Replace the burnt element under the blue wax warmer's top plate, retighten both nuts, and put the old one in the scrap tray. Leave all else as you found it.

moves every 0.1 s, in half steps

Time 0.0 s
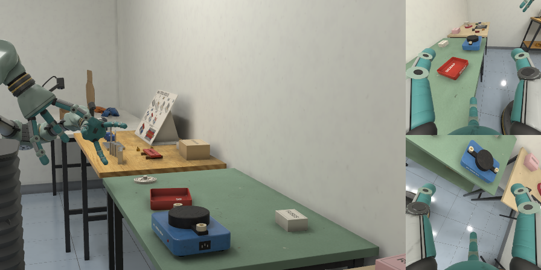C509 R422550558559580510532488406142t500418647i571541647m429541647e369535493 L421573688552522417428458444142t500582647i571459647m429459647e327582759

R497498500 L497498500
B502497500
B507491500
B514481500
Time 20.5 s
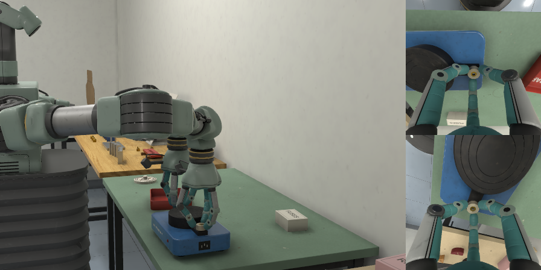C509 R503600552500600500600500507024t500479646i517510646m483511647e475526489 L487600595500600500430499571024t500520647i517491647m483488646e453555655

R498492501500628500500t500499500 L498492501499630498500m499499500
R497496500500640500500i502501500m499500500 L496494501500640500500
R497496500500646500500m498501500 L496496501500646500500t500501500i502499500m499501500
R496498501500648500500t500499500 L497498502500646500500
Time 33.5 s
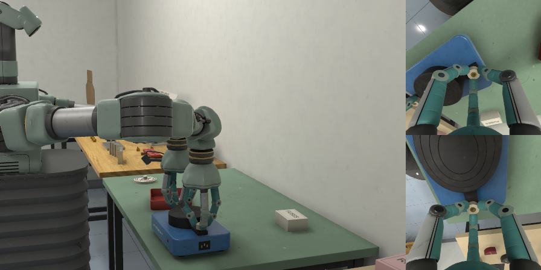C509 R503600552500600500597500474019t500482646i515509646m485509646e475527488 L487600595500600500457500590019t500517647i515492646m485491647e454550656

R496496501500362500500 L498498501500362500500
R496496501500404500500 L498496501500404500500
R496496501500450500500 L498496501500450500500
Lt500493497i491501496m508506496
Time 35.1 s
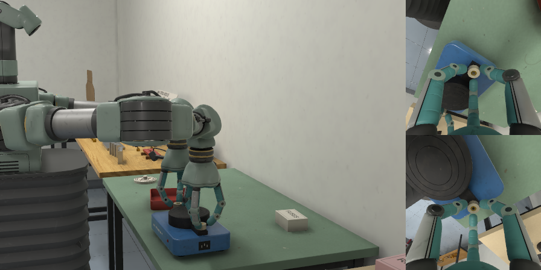C509 R503599552500600500567500426027t500479646i519511647m481511647e475529488 L487599595500600500512500599029t500522647i519489647m480489647e454546657

R497498502500648500500 L497498502500648500500
R497498502500648500500m499500500 L496498501500646500500
R497496502500646500500 L496496501500646500500
R497496500500646500500 L498496501500646500500
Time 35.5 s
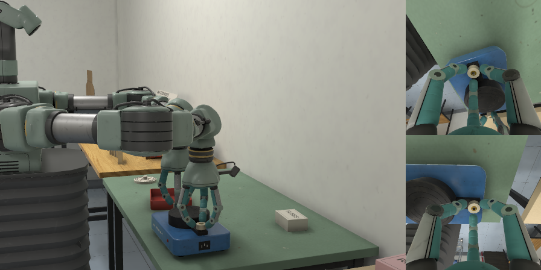C509 R503599552500600500474500404029t500478646i519511647m481511647e475533487 L487599595500600500590500543029t500522647i519489647m480489646e454538657

R497496500500648500500 L498496501500648500500e501474494
R498498501500648500500 L497498502500648500500
R497498502500648500500 L497498502498648501500
R498496501500646500500 L497496502498648501500
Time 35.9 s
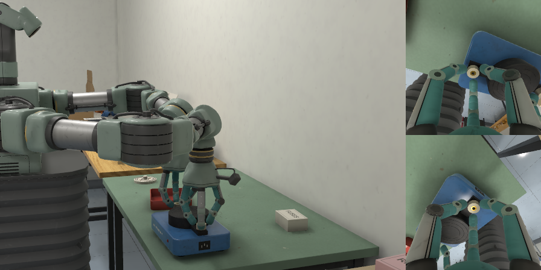C509 R503599552500600500408500461029t500478646i519511647m480511647e475538487 L487599595500600500590500456029t500522647i519489647m480489646e454533657

R496496501500646500500 L498496501500646500500
R496498501500648500500 L497496500499646498500
R498498501500648500500 L497498500500646500500
R498498501500648500500 L497498502500648500500
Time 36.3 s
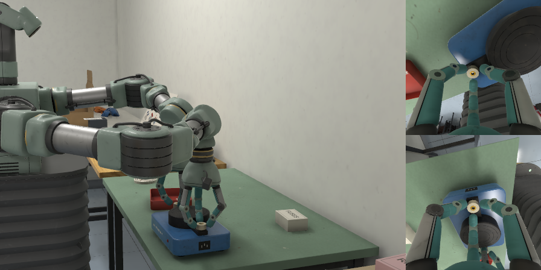C509 R502599552500600500407500537029t500478646i519511647m480511647e475543487 L487599595500600500533500405029t500522647i519489647m480489646e454528656

R498498501500646500500 L497498502500648500500
R497498502500646500500 L497496502500648500500
R497496502500646500500 L496498501500648500500e501492494
R497498502500648500500 L498498501500648500500
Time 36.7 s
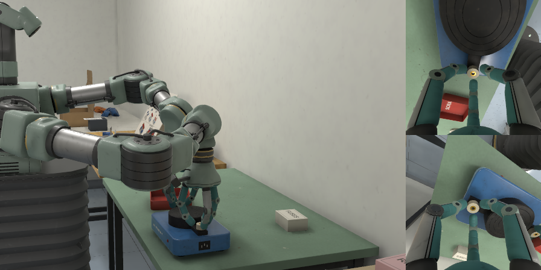C509 R503599552500600500482500598029t500478646i519511647m480511647e475549488 L487599595500600500437500422029t500522647i519489647m480489646e453524655

R498498501500646500500 L498500501498644501500
R498502501500634500500 L498500501500634500500
R498502501500616500500 L498500501500616500500
R498500501500576500500 L496500501500576500500
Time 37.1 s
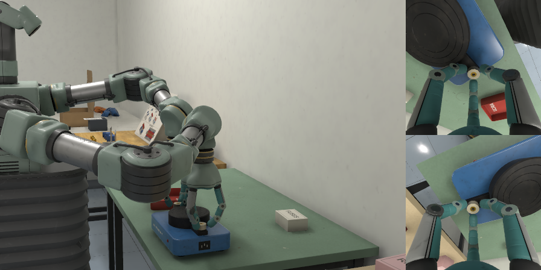C509 R503600552500600500557500582028t500478646i519511647m480511647e475554489 L487600595500600500401500489029t500522647i519489647m480489646e453522654

R498498501500538500500 L497500502500538500500
hold
R497498502
hold
Rt500504500i496498500m504498500 L498498501500498500500t500494499i497502500m503502500
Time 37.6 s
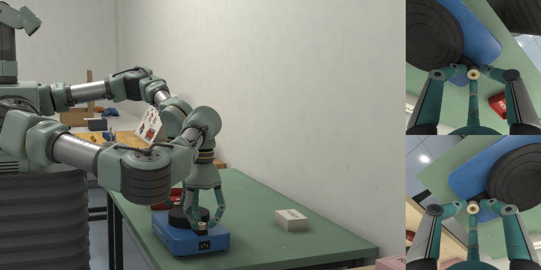C509 R503600552500600500564500577028t500478646i519511647m480511647e475555489 L487600595500600500400500499029t500522647i519489647m480489646e453522654

R496498501499494498500m505498500 L498498501500494500500i496503500m504502500
R496500501499484498500t500504500i496497500m505498500 L497500500500484500500t500494499i496503500
R498498501500462500500t500504500i495497500m502499500 L498498501500462500500t500501500i496503500m504502500
R498498501500438500500t500501500i498499499m502499499 L498498501500438500500t500501500i495503500m500499500
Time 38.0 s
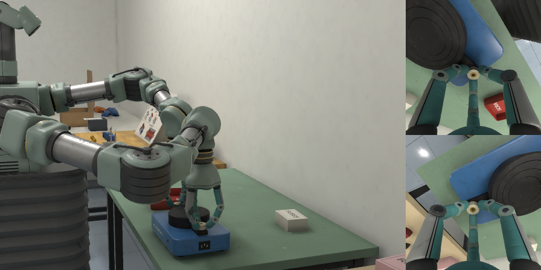C509 R502600552500600500553500585021t500481647i515509647m483510647e475555489 L487600595500600500401500485022t500519647i516492647m484490647e453522654

R498498501500404500500t500504498i495497497m507496496 L498498501500404500500t500497498i496502498m503502498
R498498501500376500500t500507496i492494494m511494494 L497500502500378500500t500492497i492503496m507505496
R498498501500360500500t500506497i493495496m509496496 L495500503500360500500t500490496i490504494m510507495
R498496501500354500500i493494496 L495498503499354498500t500493498i491503496m508506496e503526508
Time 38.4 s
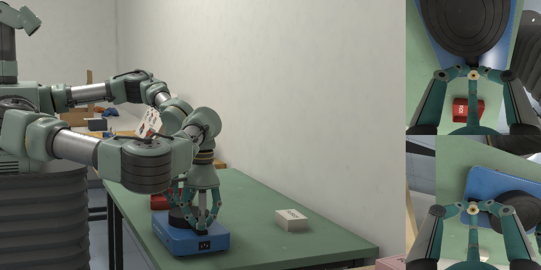C509 R502600552500600500482500598019t500482646i515509646m485509646e475550488 L487600595500600500436500423019t500517646i515493646m485489646e454524655

R498496501500354497500t500506497i492494496m509495496 L497498502500352500500i490504495m509507496
R498496501500352497500t500507497i491493495m510494495 L496498501500352500500t500493497i488504494m510508495
R498496501500352500500t500508497i490493495 L496498501500352500500
R498496501500352500500 L496498501500352500500
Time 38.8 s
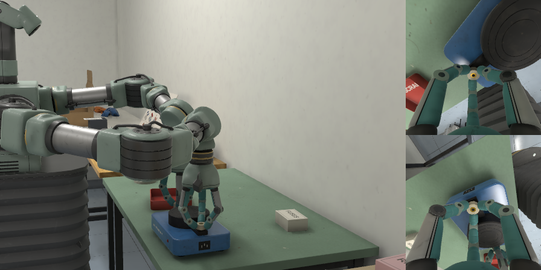C509 R502600552500600500412500548019t500482646i515509646m485509646e475544487 L487600595500600500521500402018t500517646i515494646m485489646e454528656

R498496501500354500500 L494498499500352500500e503530500
R498496501499354498500 L494498499500352500500
R497496502499352498500 L494498499500354500500
R497496502500352500500 L494498499500354500500t500493497i489503495
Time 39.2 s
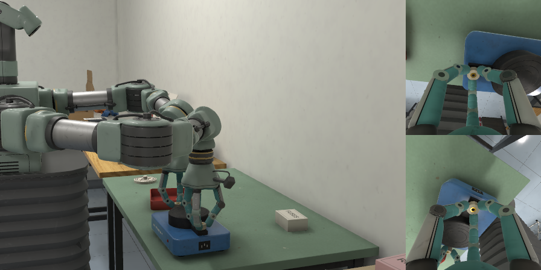C509 R503600552500600500404500472019t500482646i515509646m485509646e475539487 L487600595500600500584500446018t500517646i515493646m485489646e454532657

R498496504500352500500 L496498498500354500500
R497498502500352500500 L496498498500352500500e502538499
R497498502500352500500 L496498498500352500500
R497498502500352500500m509492496 L496498498500352500500
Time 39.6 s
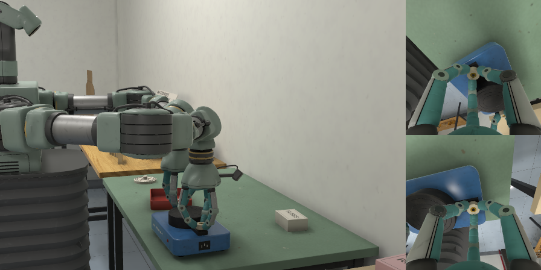C509 R503600552500600500473500404019t500483646i515509646m486510646e475534487 L487600595500600500591500542018t500517646i516493646m486489646e454538658

R497498502500352500500 L496498498500352500500i487503494
R497498502500352500500 L498498497500354500500
R497498502500352500500 L499498498500354500500e500544490
R497498502500354500500 L499498498500354500500
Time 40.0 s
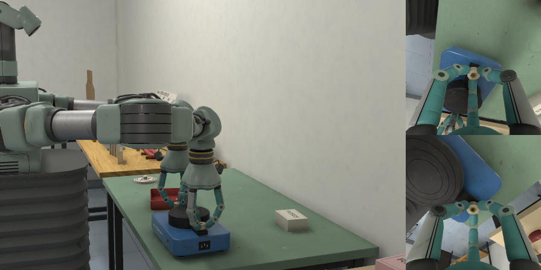C509 R503600552500600500549500413019t500483646i515509646m485509647e475530488 L487600595499600500535500594018t500517646i515493646m485490646e454544657

R497496502500354500500 L499496498499352498500
R497494502500354500500 L499494498502352499500
R497492502500354500500 L500492500502354499500i488502495
R497492502500362500500 L500492500500364500500
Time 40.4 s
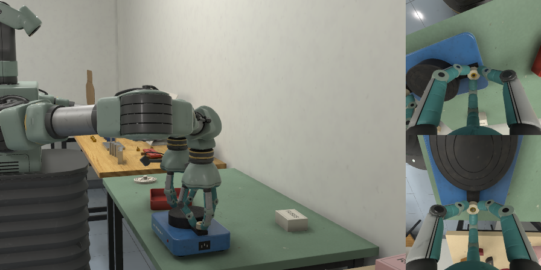C509 R503600552500600500599500483019t500482646i514509646m485509647e475526488 L487600595499600500448499586018t500517646i515493646m485490646e454551656

R496492501499404498500 L498492501499404498500
R497494502499450498500t500508496i492492495m510493494
L498496501
Rt500506497i495494497m506495496 Lt500492496i490503496m511506494
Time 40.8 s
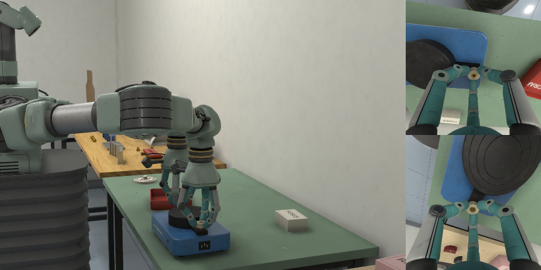C509 R503599552500600500596500526019t500482646i515508646m485509646e475524489 L487599595500600500418500557018t500517646i514493646m484490646e453554655

hold
R498494501500504500500i494495497m506495497 L498496501
R501484502500514500500 L501484502500510500500
R505474504500530500500 L505474504500526500500
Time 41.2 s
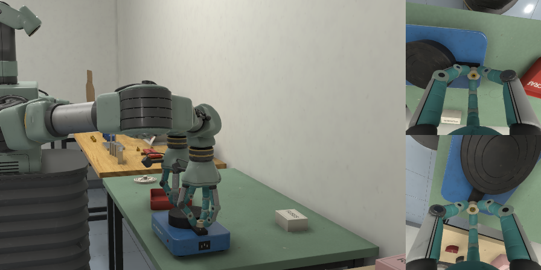C509 R503598552500600500598500522019t500481646i515508646m485509646e475524489 L487598595500600500419500559018t500516646i514492646m484489646e453553655

R513476508500562500500 L515476507500558500500m512506494
R521488509500590500500 L521488509500588500500
R526498513500610500500 L526498513500606500500
R529502514500616500500t500507497 L529500514499612498500
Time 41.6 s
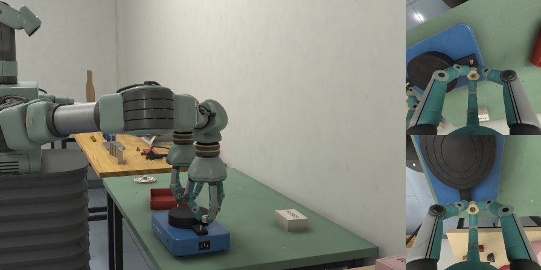C509 R507596554500600500595500469019t500481646i515508646m485509646e476525491 L491596596499600500459500591018t500516645i514492646m484489646e454547655

R529502514500618500500t500508497i492494496m508494496 L529502514499614498500e504476495
R528502512500618500500t500509496i491493495m509493495 L528502512499614498500e503480493
R526508513502618499500 L528508512500614500500
R526514513502614499500 L527516510500608500500
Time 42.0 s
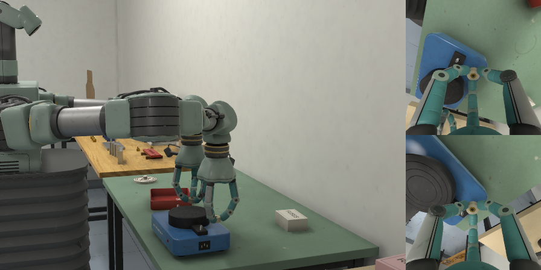C509 R512597556500600500558500419019t500482646i515508646m485508646e478528494 L496597598500600500519500598018t500516645i514492646m484489646e455542655

R519528509499584498500 L519528509500580500500
R511532505500550500500 L509532506499546498500
R502526503499520498500 L500524503499518498500
R500514503t500507497i495495497m505495497 L497514502
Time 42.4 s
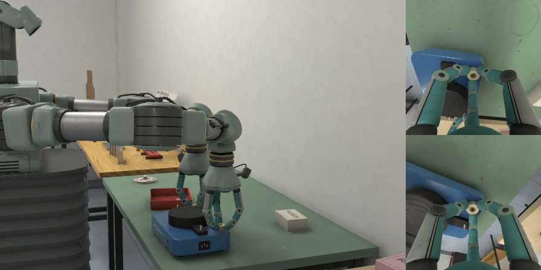C509 R515603557500600500522500402019t500482646i515508646m485508646e480533496 L499603599500600500553500585018t500516645i514492646m484489646e455543654

hold
Rm505495498
hold
hold
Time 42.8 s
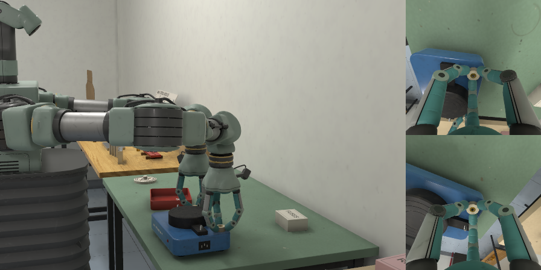C509 R515604557501600500522500402019t500481646i515508646m484508647e480533496 L499603599500600500553500585018t500516645i514492646m484489646e455544654

R497496500t500504499i497498499m503498499 Lt500497499i495502498m507503497
R497494500t500499500i499500500m500500499 L498494501t500499500i499500500m501500500
Rt500498500i501501500m499501500 Lt500502500i501499500m499499500
R497492502t500497500i503501500m498501500 L498492501t500503500i502498500m497499500
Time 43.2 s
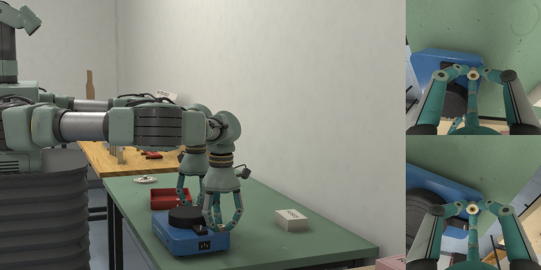C509 R515603557500600500522500402022t500479647i516509647m483509647e480533496 L499603599500600500553500585022t500517646i516492647m483488647e455543654

R497488502t500497500i504502500m497502500 L498484501t500504500i503498500m497499500
R500482503t500493500i508504500m493504500 L500472503t500508500i508495500m493497500
R500472503t500485500i514509500m486508500 L499450506t500509501i508495500
R502462503t500478500i520512500m480512500 L495436511499498496500m495498500
